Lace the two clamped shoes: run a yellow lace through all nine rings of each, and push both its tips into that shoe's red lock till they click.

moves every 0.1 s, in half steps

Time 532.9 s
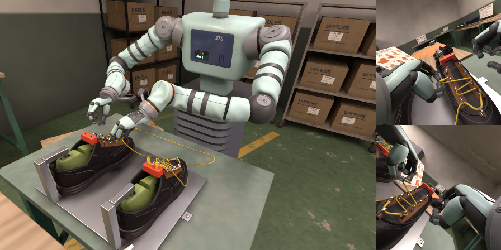C530 R430592400491577437474437427005t515526590i515552591m506537562e418573517 L453595384451587501544524586000t514468589i516456591m505463553e557565392

R531484477503510505500 L567530447510502506500e577504481
R538492473503510505500 L559536454508502507500e565504488
R539496472503510505500 L545530467507500505500
R537496472501510506500 L524518481
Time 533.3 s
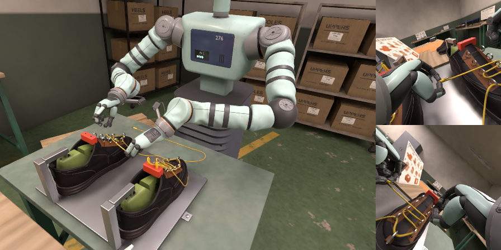C530 R437590394484578440471438427005t515526590i515552591m506536562e422579508 L464602375447585507544521587000t514468589i516456591m505463553e572566389

R531502477501510506500 L491506505
R525508483503508505500 L463496524500500500500
R517512490502506503500 L444490535
R511512496501504502500e511508487 L442488536
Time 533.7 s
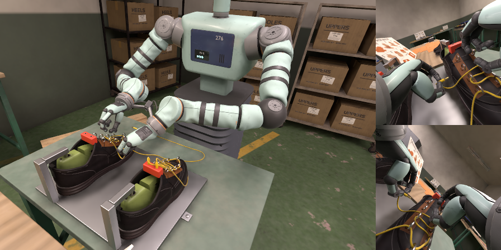C530 R442593390478578442469438428005t515526590i515552591m506536562e429584501 L455602380447585507544520587000t514468589i516456591m505463553e565567392

R506506499 L457488530
L474490520
L489490509
L499494503
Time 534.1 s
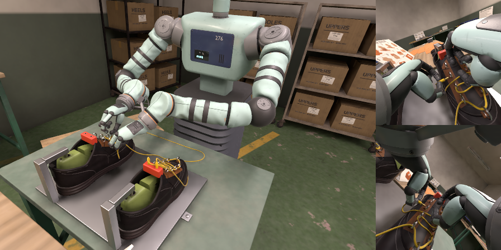C530 R442594390478578442469438428005t515526590i515552591m506536562e429584500 L450601383447585507544520587000t514468589i516456591m505463553e558568394

hold
hold
hold
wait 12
R503502498498502501500 L497498499502496499500e488492500
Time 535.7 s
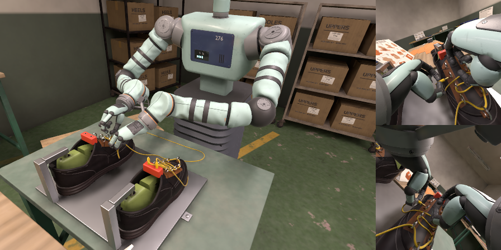C530 R442594390477578442468438428005t515526590i515552591m506536562e429584500 L450601383447585507544520588000t514468589i516456591m505463553e558568394

R504506495496506500500 L492498498502492496500
R502508496495506499500 L489494504501494497500
R504508495495506499500 L487492510
R501506495 L486490513
